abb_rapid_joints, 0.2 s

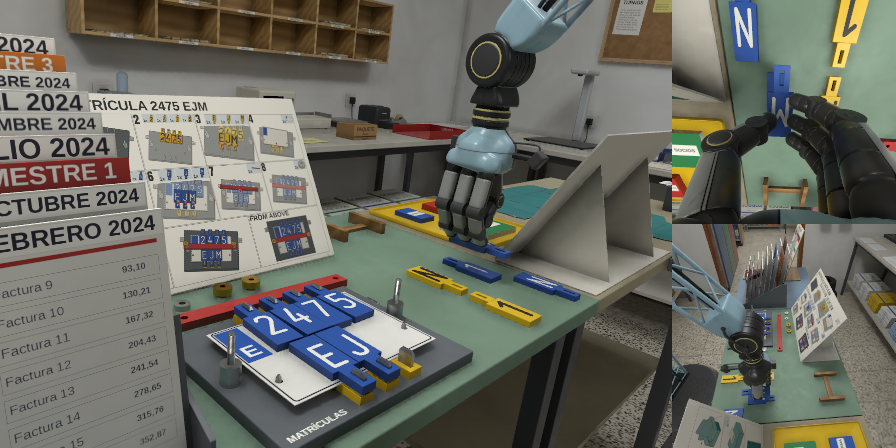R joints 29 49 23 100 -30 37 -93, 732 -146 84, 1 -1 -100, -25 97 -1, 12, tips 0 -21 176, 30 14 178, 0 14 179, -30 14 179. Torso joints 625. Base. Camera 97 511 335, 82 -49 -29, -49 -87 9
MoveAbsJ [29.1,49.0,23.4,99.5,-29.9,37.3,-93.1], vmax, fine, tool0;
g_MoveTo 11.7;
Set_thumb [0.0,-20.9,176.5];
Set_index [30.3,14.4,178.2];
Set_middle [0.0,14.0,178.9];
Set_ring [-30.3,14.0,178.6];
Set_torso [624.7];
Set_base [0.0,0.0,0.0];

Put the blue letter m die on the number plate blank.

MoveAbsJ [26.0,45.6,23.2,105.3,-29.6,35.1,-88.7], vmax, fine, tool0;
g_MoveTo 0.0;
Set_thumb [0.0,12.5,159.4];
Set_index [30.3,-2.7,170.7];
Set_middle [0.0,-4.2,170.6];
Set_ring [-30.3,-4.3,170.5];
